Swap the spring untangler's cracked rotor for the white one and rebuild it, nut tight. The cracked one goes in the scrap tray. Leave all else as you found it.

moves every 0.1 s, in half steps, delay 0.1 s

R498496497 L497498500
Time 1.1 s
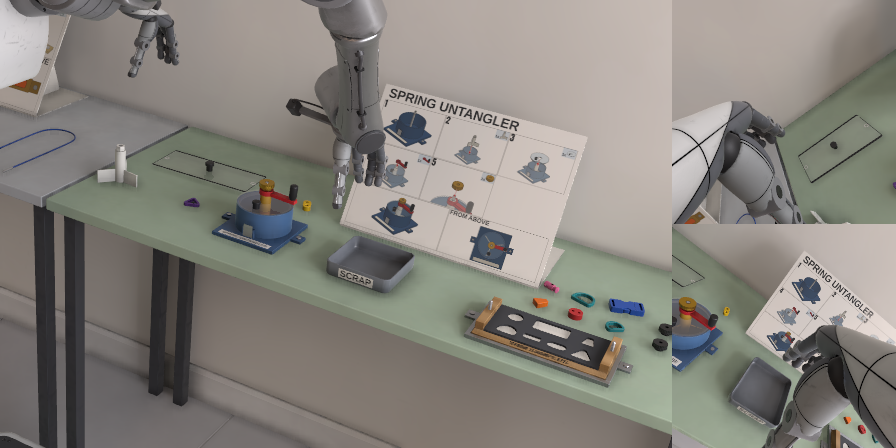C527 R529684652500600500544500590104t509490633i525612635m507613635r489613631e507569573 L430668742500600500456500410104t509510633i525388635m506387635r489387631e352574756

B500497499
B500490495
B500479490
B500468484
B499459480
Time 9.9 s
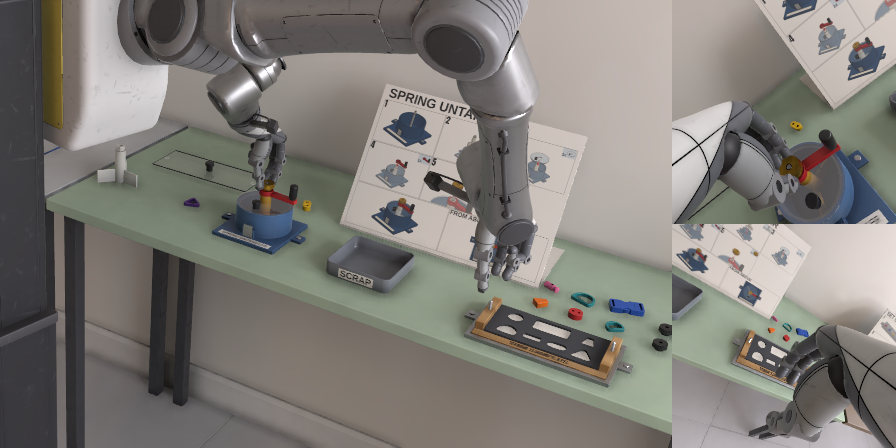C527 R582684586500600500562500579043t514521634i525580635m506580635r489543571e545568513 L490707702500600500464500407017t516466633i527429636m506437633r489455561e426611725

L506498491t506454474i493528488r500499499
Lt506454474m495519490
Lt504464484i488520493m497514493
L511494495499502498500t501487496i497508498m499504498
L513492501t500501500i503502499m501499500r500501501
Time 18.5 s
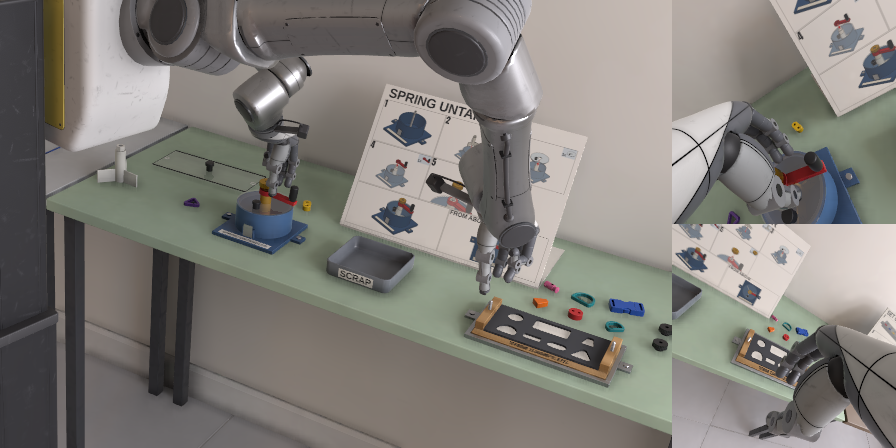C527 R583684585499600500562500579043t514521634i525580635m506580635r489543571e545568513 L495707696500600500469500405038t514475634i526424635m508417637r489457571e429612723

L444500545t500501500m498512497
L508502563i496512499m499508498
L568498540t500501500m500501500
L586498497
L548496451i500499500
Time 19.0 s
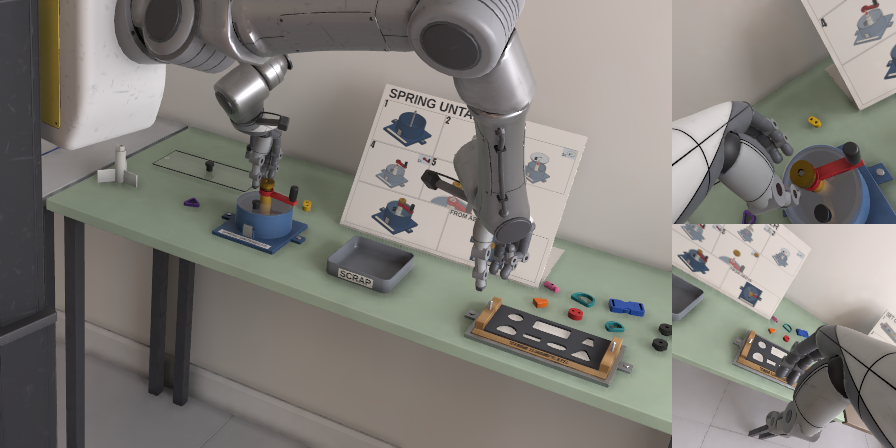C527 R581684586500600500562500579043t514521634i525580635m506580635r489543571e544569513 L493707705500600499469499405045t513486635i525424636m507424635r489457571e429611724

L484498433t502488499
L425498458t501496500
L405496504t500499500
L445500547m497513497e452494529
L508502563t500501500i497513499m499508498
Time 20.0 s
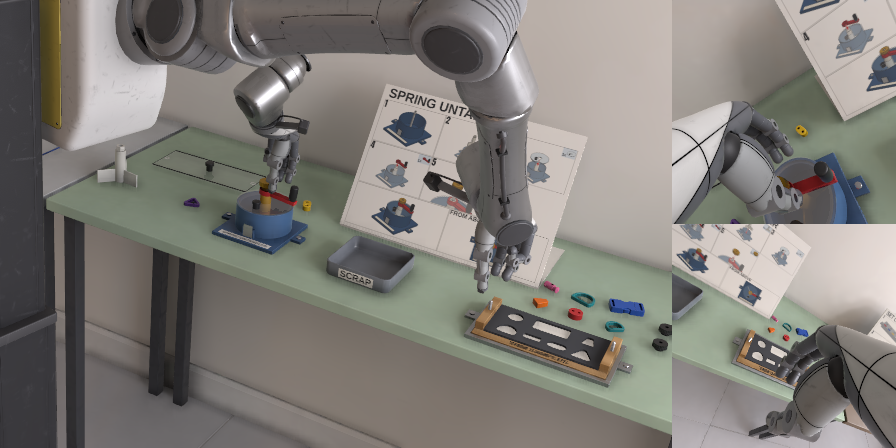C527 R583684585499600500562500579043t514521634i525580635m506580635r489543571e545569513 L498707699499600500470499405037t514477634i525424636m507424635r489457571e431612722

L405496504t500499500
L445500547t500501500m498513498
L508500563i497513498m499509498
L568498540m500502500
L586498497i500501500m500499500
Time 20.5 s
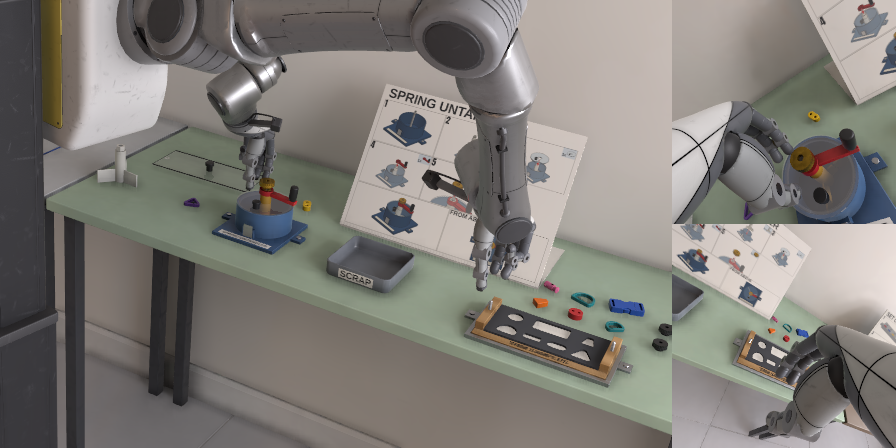C527 R581683586500600500562500579043t514521634i525580635m506580635r489543571e544568513 L491707706500600500470500405041t513482635i526425635m507425635r489457571e426609726

L548496451
L484498433t502487499
L422500457t501496500i500499500
L400498498t500499500e449500532
L420500508t500501500m498512498
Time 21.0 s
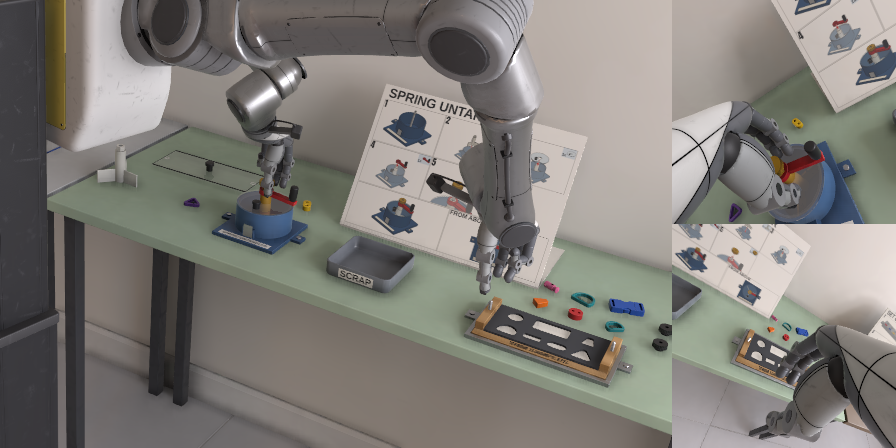C527 R583684585499600500562500579043t514521634i525580635m506580635r489543571e545568513 L491706697501600501469501405043t515474634i528417636m508412637r489457571e427610725

Li496514499m499509498
Li498513499m500502500
L502500496i499507499
Li500501499m500498500
Lm500499500
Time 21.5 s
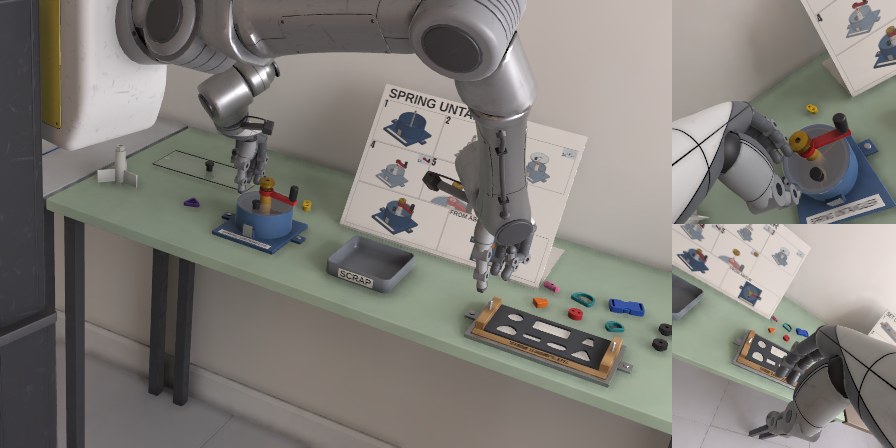C527 R582684585500600500562500579043t514521634i525580635m506580635r489543571e545569512 L483707697500600500470500405034t514475634i524426635m507424635r489457571e424610726

L510498520i501498500
L534498554
L564498558i502497501
L585496523i501498501
L565496473
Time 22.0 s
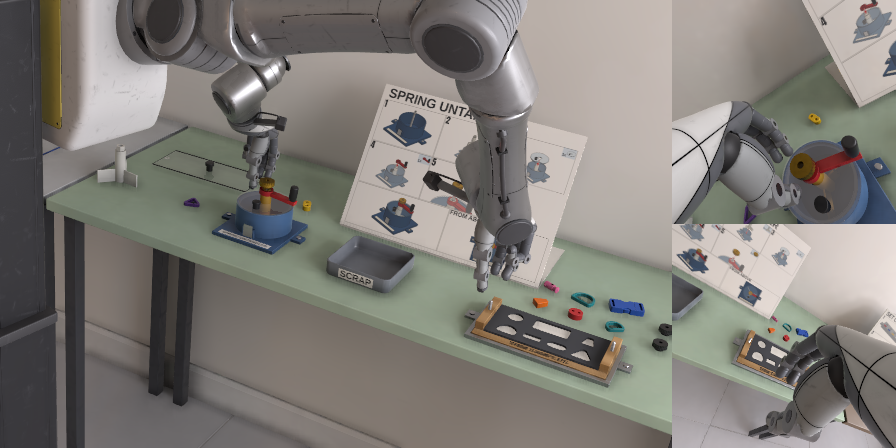C527 R582684585500600500562500579043t514521634i525580635m506580635r489543571e545569513 L492707706499600499470499405043t513483635i526424635m507423635r489457571e428609725

L514496438t502487499
L450498440t501493499
L406498479t500499500
L419500528
L476502559i497508499m499514497
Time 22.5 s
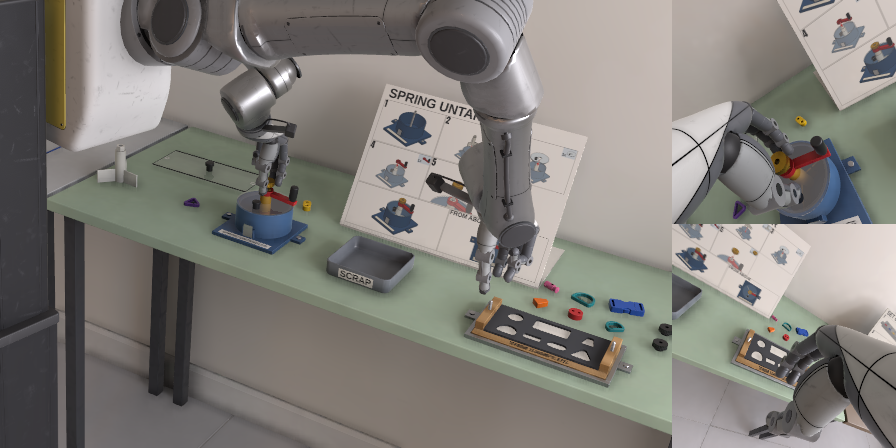C527 R583684585499600500562500579043t514521634i525580635m506580635r489543571e545568513 L488706698501600501469501405044t514475634i529411637m507417637r489457571e426609726

L542498556i497513498m500504499
L586496520i499503499m500501500
L568498471m500499500
L517496438t502487499i500498500
L451498442m500499500e499512498
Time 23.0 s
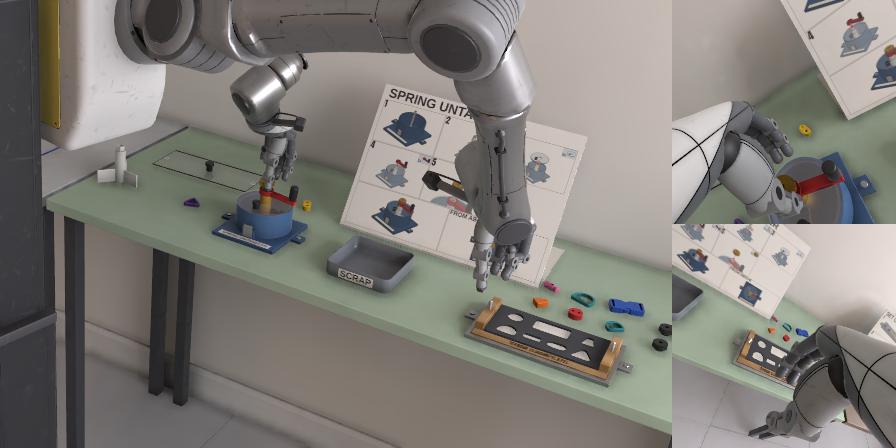C527 R583684585499600500562500579043t514521634i525580635m506580635r489543571e545569512 L498706699499600500470500405036t514476634i525424635m507424635r489457571e432609722

L406498482t500499500i500499501e459506525
L418500527
L473504559m498514497
L544500555i498511499m500504500
L587498521i500503499m500500501
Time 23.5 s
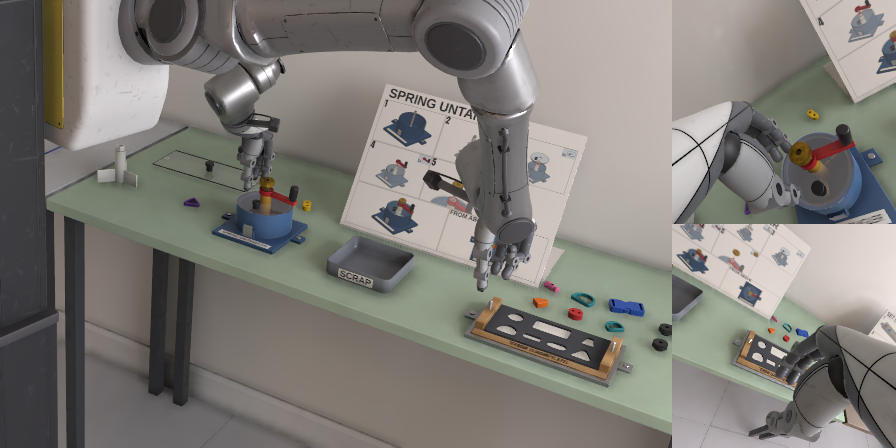C527 R581683586500600500562500579043t514521634i525580635m506580635r489543571e545568513 L487706705501600500470500405036t514475634i525423636m507424635r489457571e425608726

L576498482i500500499m500499501
L534498465t502488499m500499500
L483496470502508499500t501493499i500499500
L449490495500524497500t500498500
L448488510499526498500
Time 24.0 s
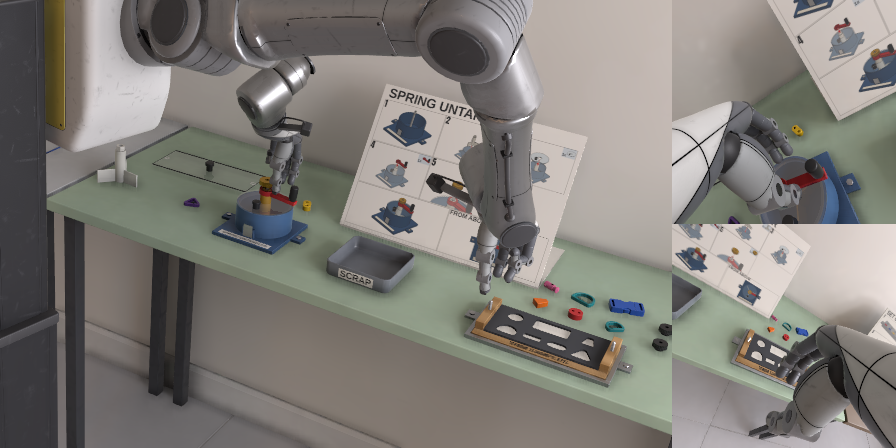C527 R583684585499600500562500579043t514521634i525580635m506580635r489543571e545568513 L497706700500600500466500406035t514474634i525423635m507424635r489457571e429608724

L470494507500514500500t500501500
L493498500
hold
hold
hold
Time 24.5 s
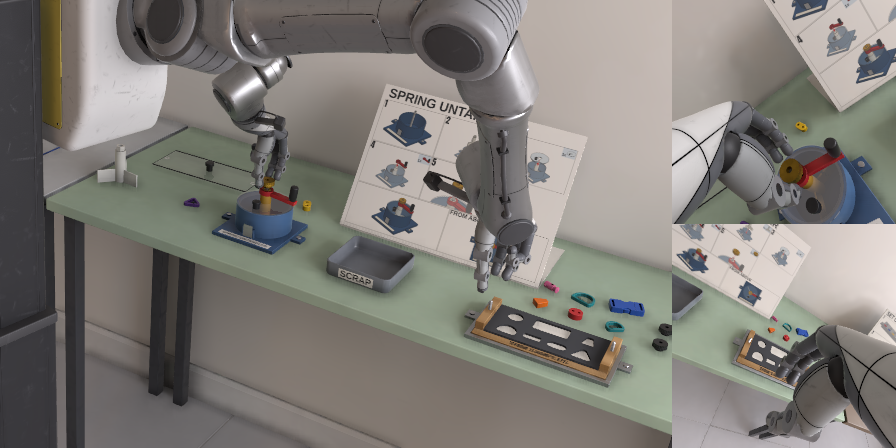C527 R583684585500600500562500579043t514521634i525580635m506580635r489543571e545569513 L492705701500600500457500410035t514475634i525424635m507424635r489457571e426606726

hold
L494498502
hold
hold
hold
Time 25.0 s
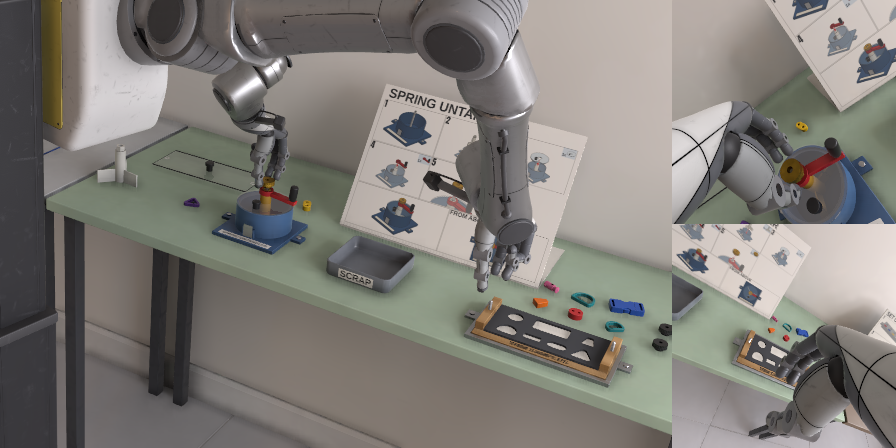C527 R582684585500600500562500579043t514521634i525580635m506580635r489543571e545568513 L491705702500600500457500410035t514475634i525424635m507424635r489457571e426606726

hold
L497502500t500499500m500502500
L497504500t501496500i500504500m500505500
L497504500m500505500
L498502501t501496500i500504500m500505500
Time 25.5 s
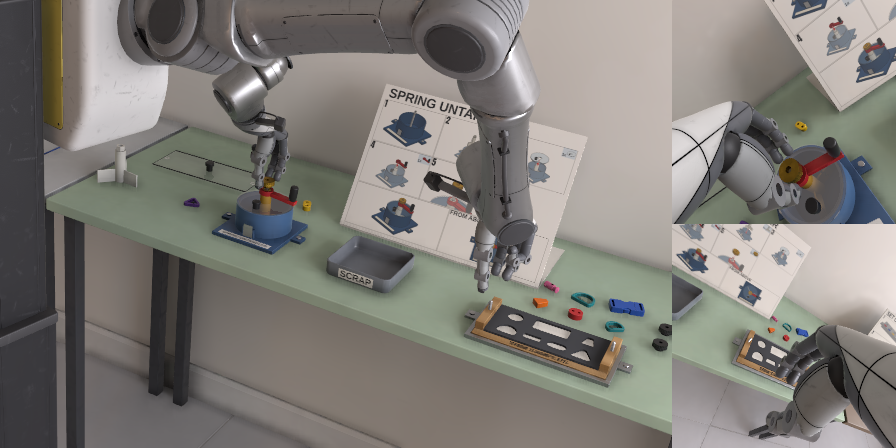C527 R582684585500600500562500579043t514521634i525580635m506580635r489543571e545568513 L492706702500600500457500410031t515473634i525426635m507427636r489457571e426606726

L497502500t501496500i500504500m500505500
Lt500501500i500504500m500505500
Li500504500m500502500
L498500501500494500500t500495499i500501500m500502499
L497500500500456500500t501486497i500503499m500505498r500500498
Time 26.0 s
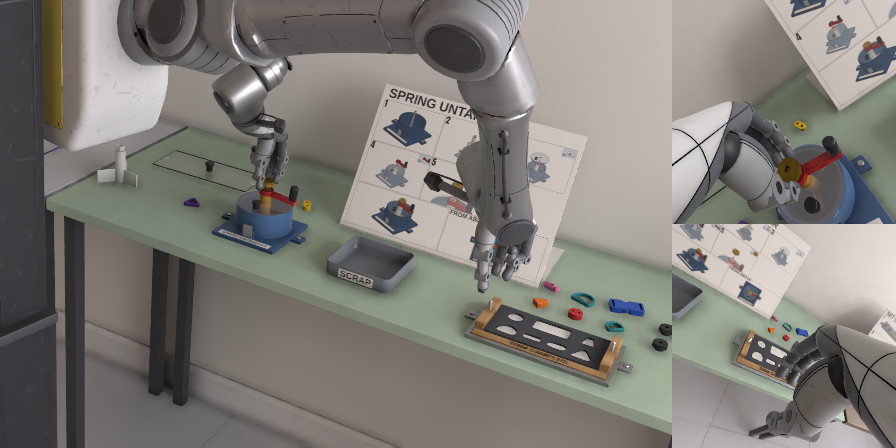C527 R582684585500600500562500579043t514521634i525580635m506580635r489543571e545568513 L492706702500600500457500410026t515473634i525431635m507432636r489457571e426607726

L497498500500422500500t502479494i499506498m500508496r500500497
L497494500500438500500t502479494i499508497m499509496r500500497
L497490500500474500500t502480494i499509497m499510496r500500497
L497490502t502481495r500500497
Lt502481495r500500497
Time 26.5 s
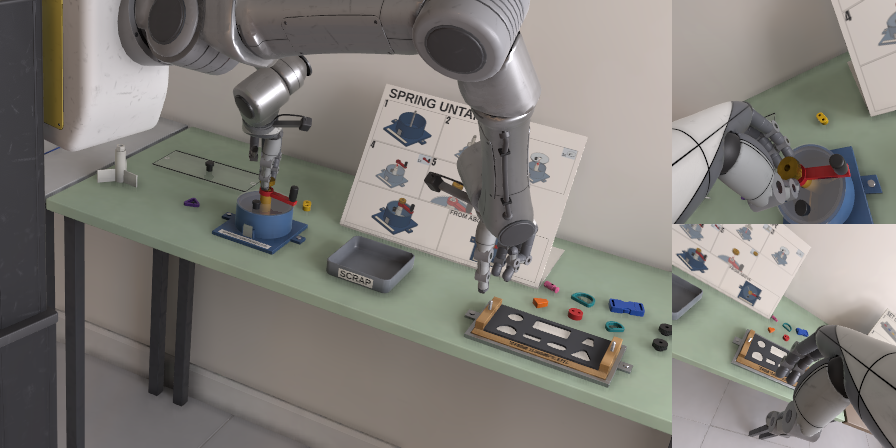C527 R582684585500600500562500579043t514521634i525580635m506580635r489543571e545568513 L491705702500600499495499400022t515469634i526430635m506433635r489456567e430612722

Lt502480495m500509497r500499497
Lt502480494m500508497r500499497
R494496499 L497496500t502480494r500499497
R473488510 L494482502t502480494r500499497
R449482522 L487468507502502499500t502480494i498509498
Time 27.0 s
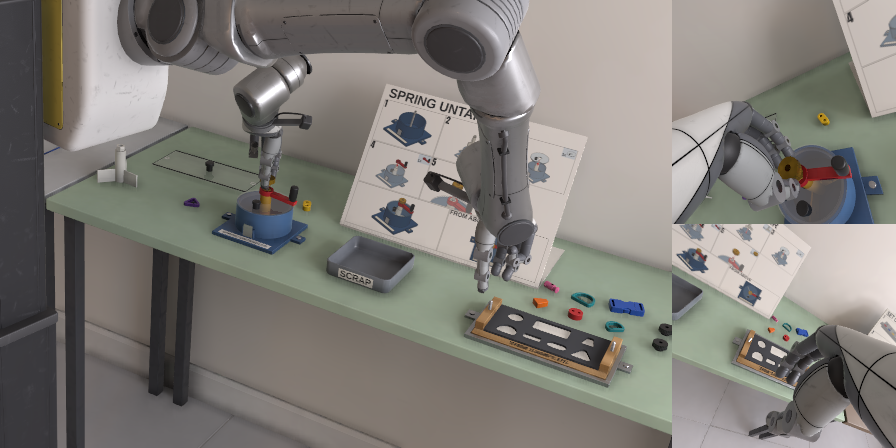C527 R582684586500600500562500579043t514521634i525580635m506580635r489543571e545567513 L491705702500600500495500400021t515469634i526430635m506433635r489455562e430611723

R424490535 L459470525500506500500t501481494r500499499
R410504543502498499500 L427484543500510500500t501481494r500499499
R402516541 L408504554500512500500t501481494
R402518546 L405522556500512500500t501481494
R405522549 L405534556498512501500t501481494
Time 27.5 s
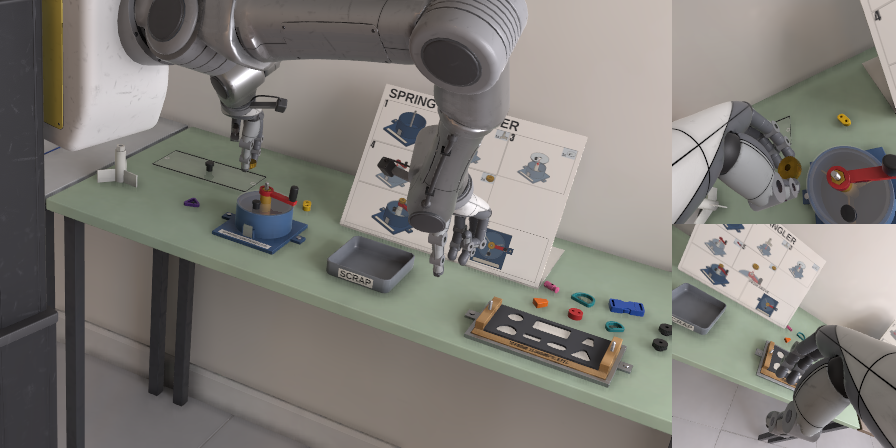C527 R561685596500600500561500579043t514521634i525580635m506580635r489543571e544580508 L476701711500600500488500401021t515469634i526430635m506433635r489454560e414605732

R409522555 L406536555498512501500t501481494
R414522562499498498500 L408536557500510500500t501481494
R419520568 L406538555500510500500t501481494
R423520575500498500500 L410548553500512500500t501481494
R428522579e505640565 L417558550500512500500t501481495
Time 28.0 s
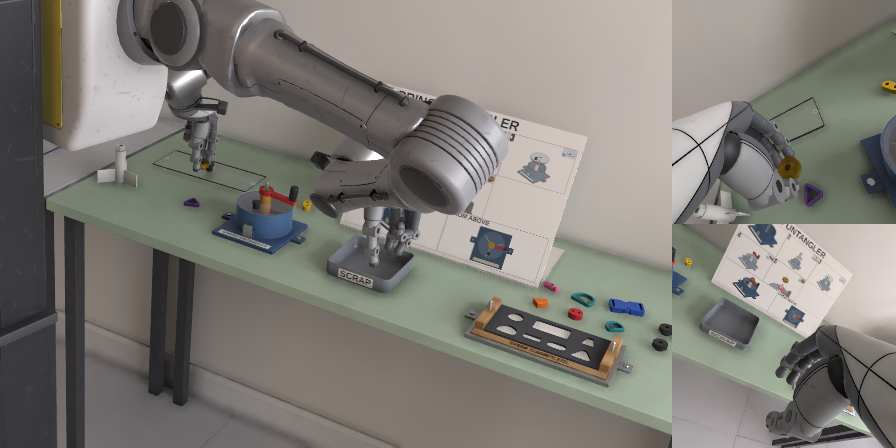C527 R539691612500600500561500580043t514521634i525580635m506580635r489543571e545617511 L452712725500600500477500403021t515469634i526430635m506433635r489454560e391604738

R436522583 L440570536500510500500t501481495
R443522588 L462574522500508500500t501481495
R449522591 L483558507500506500500t501481494
R455522591500498500500 L494534502t501481494
R457520595e492576612 L499512498t501481494
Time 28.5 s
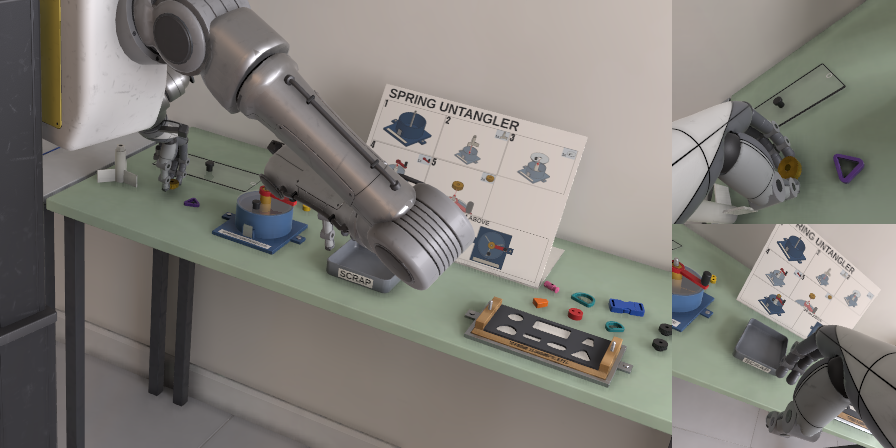C527 R523697634500600500560500580043t514521634i525580635m506580635r489543571e543649535 L441728732499600499469499405021t515469634i526430635m506433635r489454560e385612737

R460520595e490564613 L498502497t501481494
R462518591e485554607 Lt501481494
R465518584 Lt501481494
R474512563 Lt500481494
R485506538 Lt500481494
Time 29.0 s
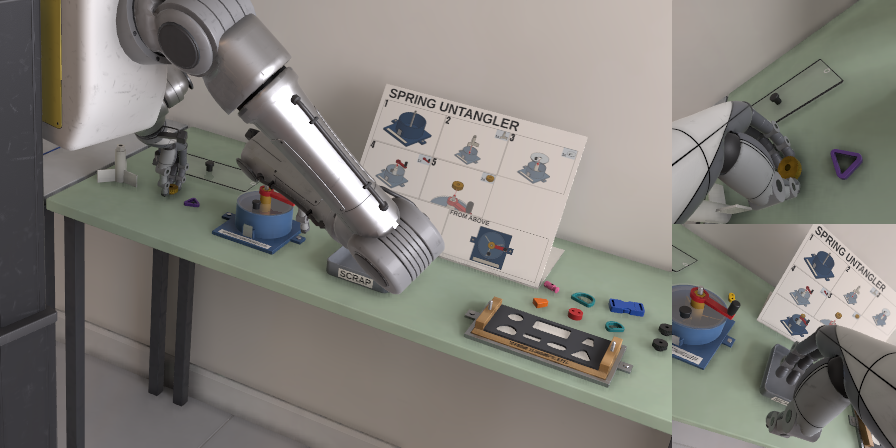C527 R514703658500600500560500580043t514521634i525580635m506580635r489543571e538662560 L441730732500600499470499405021t515469634i526430635m506433635r489454560e385613737

R493500515 L499498498t500481494
R497500502 Lt500481494
Lt500481494
Lt500481494
Lt500481494
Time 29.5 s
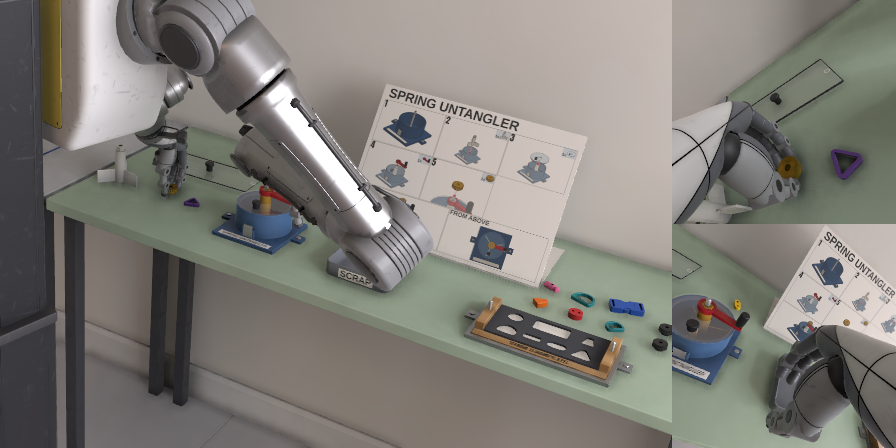C527 R512703662500600500560500580043t514521634i525580635m506580635r489543571e538663563 L441730732500600499470499405021t515469634i526430635m506433635r489454560e385613737

Lt500481494
L500498497t500481494
R499496496 L503498498t500481494i498510496
Lt500481494
Lt500481494i499510497
Lt500481494
Lt500481494
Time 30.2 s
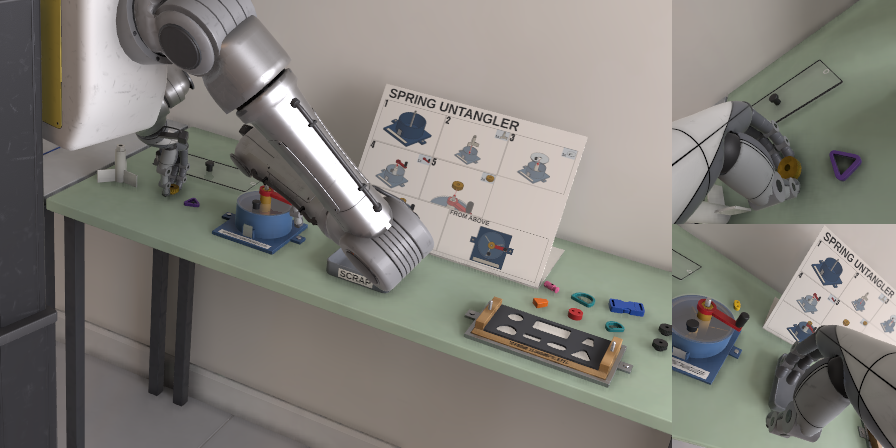C527 R512703661500600500560500580043t514521634i525580635m506580635r489543571e538663562 L442730732500600499470499405021t515469634i526430635m506433635r489454560e385613737

R495494506500496500500 L499500498t500489497i499506498m500505498
R486482525500492500500 L500502497t500498500i499501500m500501500
R475474547500488500500 Lt500501500i499499500m500499500
R463476571500482500500e502496582 L499502498i500499500
R457480585500480500500e500492593 L497492500t500501500i500499500m500499500
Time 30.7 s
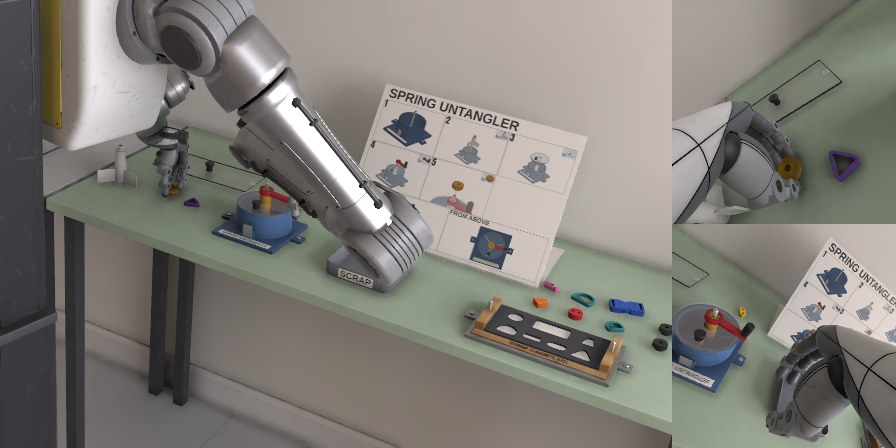C527 R508699671500600500552500585043t514521634i525580635m506580635r489543571e538663573 L442730732500600499470499405025t515471634i525429635m506431635r489454560e386613737

R455482589500480500500e494492595 L497466500i500499500m500499500
R454484587500480500500e489492591 L499446498t499504500i500496500m500496500
R453488585503478500500e487490588 L499448496t499506500i500493500m500491500r500502504
R456498583503480500500 L499466496t499505500r500503507
R464518573503482500500 L499484498i500497500r500503507
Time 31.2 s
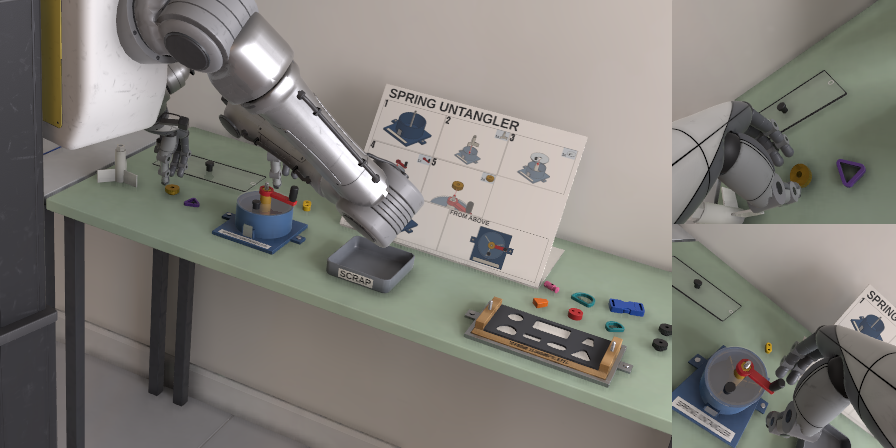C527 R496697694500600499536500593043t514521634i525580635m506580635r489543571e535661597 L442720732500600500469500405037t514476634i525422635m506423636r489456564e383606738

R472530554501484502500 Lr500501506
R485532528501488502500 L500498497i500501500r500500505
R495522506503494500500
R499512496
hold
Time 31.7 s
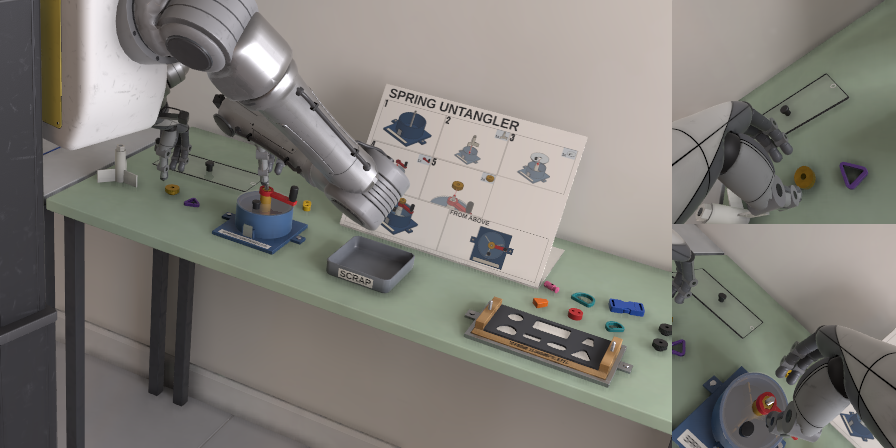C527 R492703702500600500527500596043t514521634i525580635m506580635r489543571e532661602 L442720732500600499470499405039t514477634i525422635m506422636r489457571e383605739

hold
R502498499500500500500
hold
hold
R499514498500498500500t500503500i500497500m500498500
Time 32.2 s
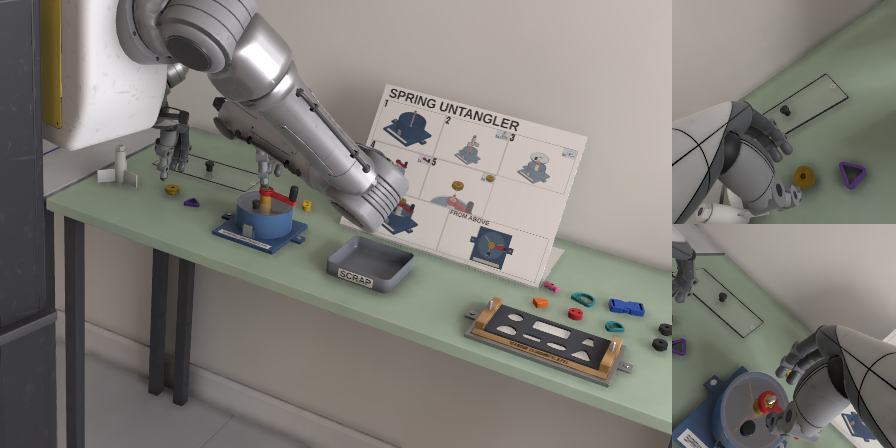C527 R492703702500600500527500596043t514521634i525580635m506580635r489543571e532661601 L442720732500600499470499405039t514477634i525422635m506422636r489457571e383605739

R499528498t501505500i500495500m500496500
R499530498500496500500i500495500m500496500
R499522498t501504500i500495500m500496500
R499516496t501503500i500495500m500496500
R499510496t500503500i500495500m500496500
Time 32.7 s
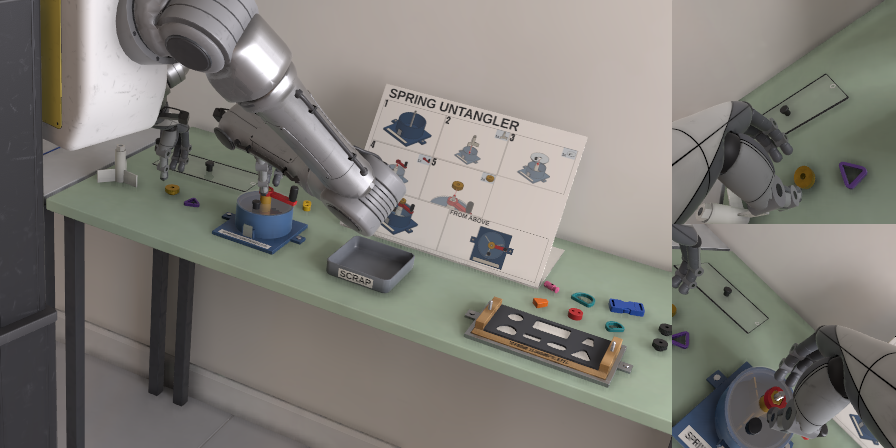C527 R492709702500600499525500597032t515526634i525573636m506575635r489543571e530663600 L442720732500600499470499405039t514477634i525422635m506422636r489457571e383605739

Rt501503500i500495500m500496500
Rt501504500i500495500m500496500
Ri500495500m500496500
Rt500499500i500499500m500496500
Rm500496500
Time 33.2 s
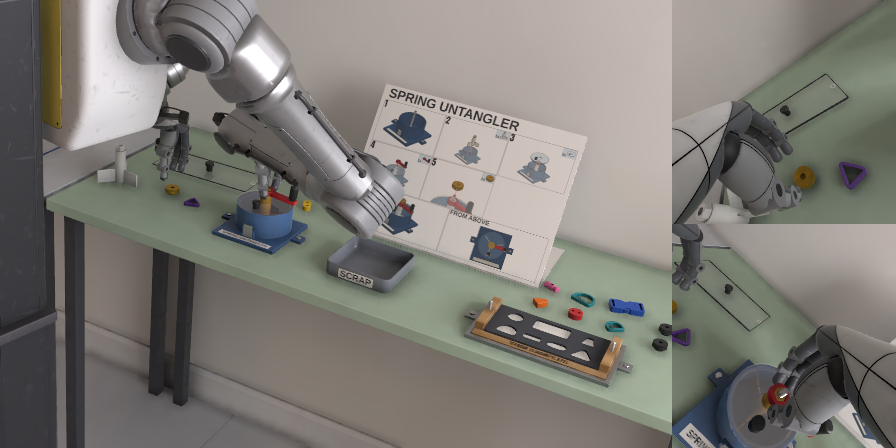C527 R492710702500600500525500597023t515529634i526568636m506569635r489543571e530663600 L442720732500600499470499405039t514477634i525422635m506422636r489457571e383605739

Rm500495500
Rt501506499i500496499m500499499
Rt501513497i499493498m500497498r500500497
Rt501512497m500498498
Rt501513497i499493498m500496498r500500497
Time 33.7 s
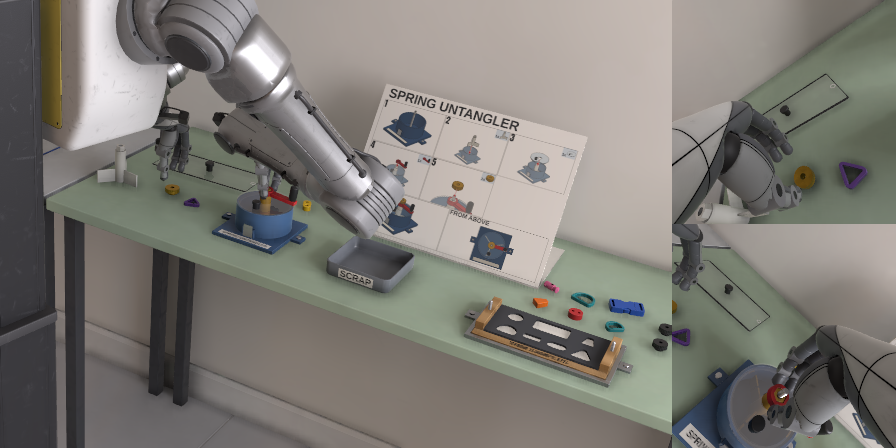C527 R492710702500600500525500597021t515529634i526567636m506567635r489544570e530664600 L442720732500600499470499405039t514477634i525422635m506422636r489457571e383605739

Rt501514497i499492498m500495498r500500497
Rt501515496i498491497m500494498r500500497
Rt501514496r500500497
R499496498t501514496r500501497e505492504 L502496496500502500500t500498500i500501500m500501500
R499482498t501514496r500501497 L514484485500514500500t500495499m500502499
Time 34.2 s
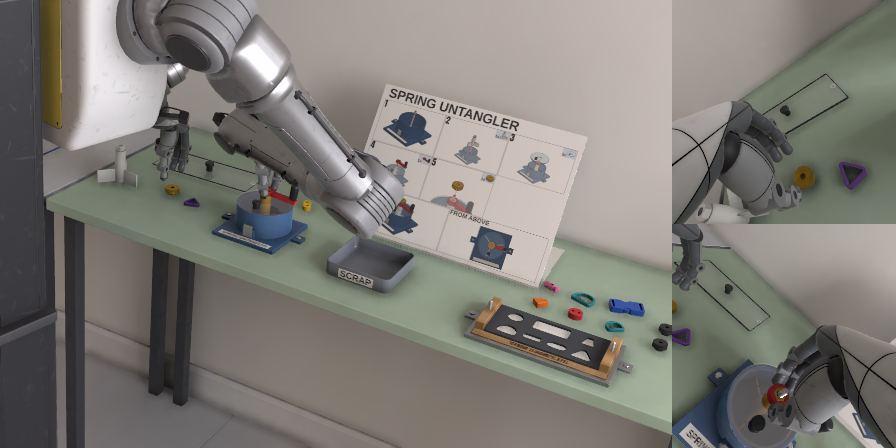C527 R492711702500600500525500597020t515530634i526567636m507567635r489544565e530663600 L442720732500600499469499405039t514477634i525422635m506422636r489457571e383605739

R502462499502498499500t501514496m500495498r500501497 L529470472500526500500t500499500m500501500
R510434497502492499500t501515496r500501497 L540466464500532500500
R525420494500486497500t501515496 L547470459500534500500t500501500
R556458492499482496500t501516496i499491497r500501499 L552474455500536500500
R583514492499480496500t501518495i499490496m500494497r500501499e551460468 L552476455499536498500
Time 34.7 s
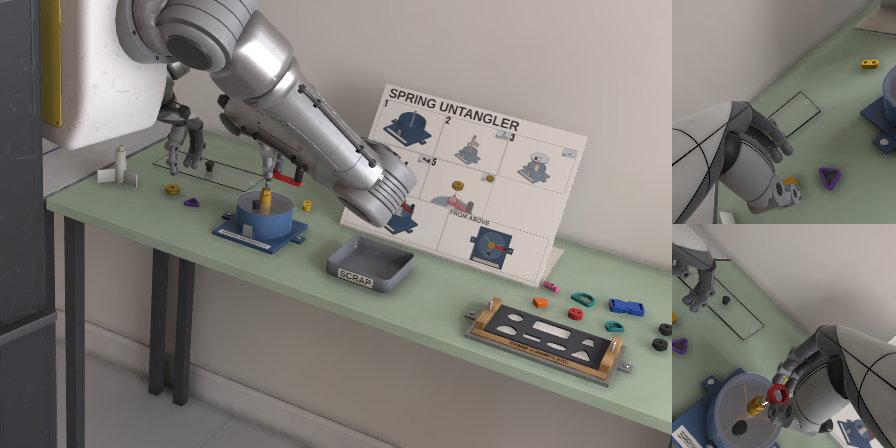C527 R495697702502600501518499598020t515530634i526566636m507566635r489545561e538656600 L451713725499600499447499415036t514475634i525423635m506423636r489457571e389600739

R592554491499478496500t501520494i498489496m500493497 L551476454499536498500
R589570490501478494500t501521494i498488496m500492497 L549476455500536500500
R581580489501480494500t501521494 L549478455502536499500
R572586490502480496500t501520494 L550478457500536497500
R554586493502480496500t501520494 L549478455499536498500
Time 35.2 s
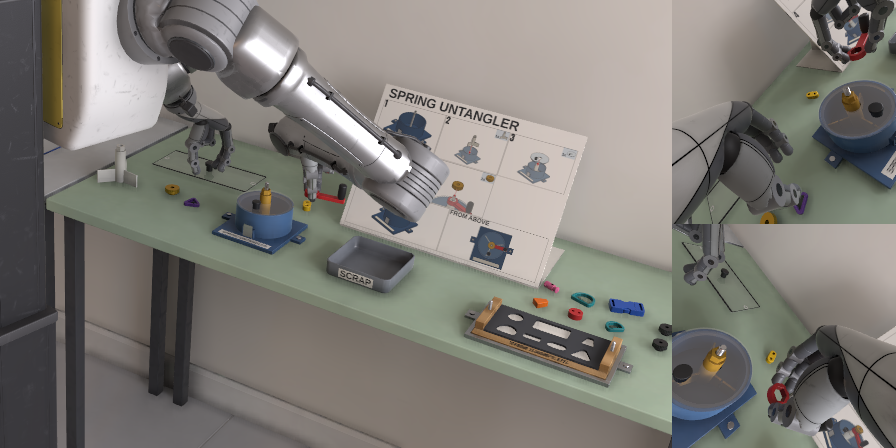C527 R518713700506600501499499600020t515531634i527566635m507567635r489546560e545651591 L464708713500600500422500437036t514475634i525423635m506423636r489457571e399595738

R535580494502484496500t501520494 L550476457500536500500
R518558497t501520494 L549478455500538500500
R505536496502498499500t501520494 L549478455499536498500e554466483
R498516497t502520494 L549482455499536498500e559468480
Rt501514497i497491498m499495498 L549488455500536500500e558480478
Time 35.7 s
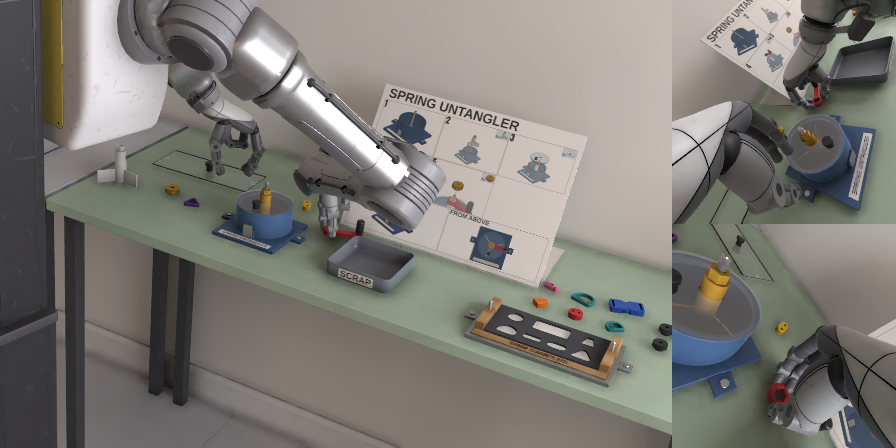C527 R525729700508600502490499599020t515530634i527566635m507567635r489546560e543654591 L478702702500600500406500466036t514475634i525423635m506423636r489457571e413587734

Rt501514497 L548504458500536500500e540506484
Rt501514497e506498508 L542516462499534498500e536518484
Rt501514496 L525524477499526498500e525522490
Rt501517495i499490496m500494497 L512522489499518498500e510520497
Rt501514496i499491497m500495498 L499516496e500518500
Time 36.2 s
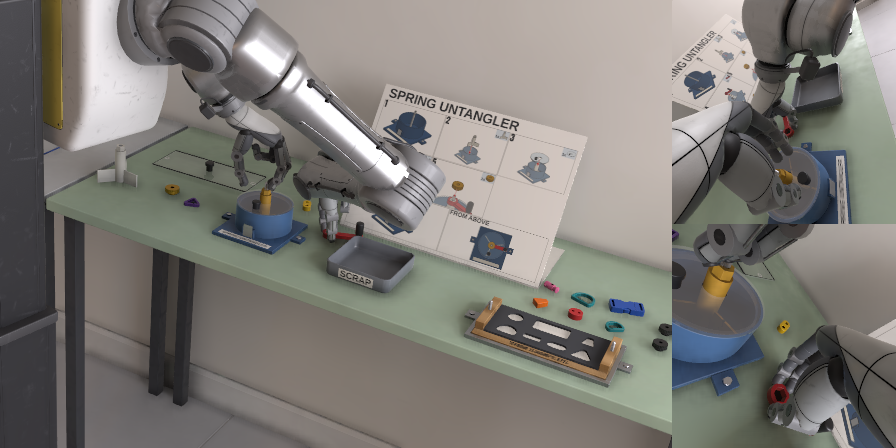C527 R525729700508600503490498599020t515530634i525566636m506566635r489546560e543654591 L488705694500600500400500494036t514475634i525423635m506423636r489457571e421590730

Rt501517495i499490496m500494497 L496504498500504500500e498508501
Rt501514496i498491497m500495498 L497498500e500502500
Rt501514496 Le503500500
Rt501514496
Rt501515496
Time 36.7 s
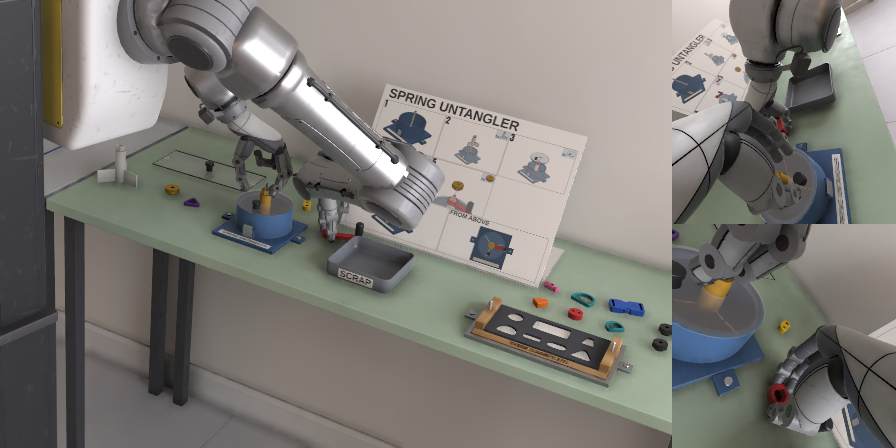C527 R524729699508600503490498599020t515530634i526566635m506566634r489546560e543654591 L488707693500600500400500497036t514475634i525423635m506423636r489457571e420591731

Rt501511497i499494498m500497499 L499500498t500499500i500501500m500502500
R497500500t500504499i500498499m500499499 L496514498t501496500i500504500m500505500e492524503
R497502500t500499500i500501500m500501500 L496528498i500504500m500505500e486542505
L494532499t501496500i500504500m500505500e484548504
R497498500t500499500i500501500m500501500 L497526500499502498500t501497500i500504500m500505500e488540501
